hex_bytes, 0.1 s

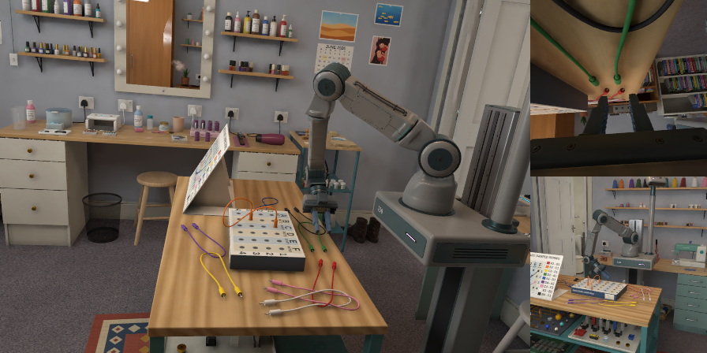R 239 538 1241, 9 57 -81, 99 1 12, 28. Base. Camera 1393, 3 29 96, 100 -9 0

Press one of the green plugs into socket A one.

80C7FD8AF800800800BED800800800
